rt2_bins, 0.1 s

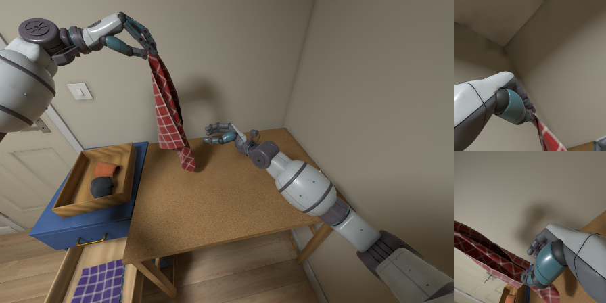R 754 -57 1085, 25 96 -12, 97 -26 0, 44, tips 21 26 153, 30 90 155, 6 90 155. L 820 97 1386, 19 -79 -59, -14 57 -81, 0, tips 17 -48 155, 26 -60 154, 6 -62 155. Base. Head -12 41. Camera 165 -17 1506, 74 -15 -66, -20 -98 0

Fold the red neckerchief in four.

0 128 128 128 128 128 128 161 128 128 128 128 128 128 128 128 128 128 128 128 128 128 128 255 128 128 128 128 128 128 128 128 128 128 128 128 128 128
